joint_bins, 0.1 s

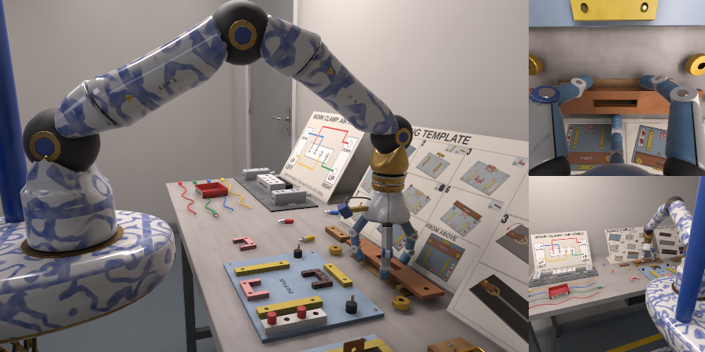R joints 19 54 14 75 -15 53 -61, 617 -106 24, 0 0 -100, 50 86 -1, 79, tips 0 -47 146, 39 22 146, -43 25 146. Torso joints 535. Base. Camera 177 -697 360, 31 93 -22, 95 -32 0

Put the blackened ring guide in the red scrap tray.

128 126 128 128 128 130 128 140 128 128 128 128 128 128 129 128 128 128 128 128 128
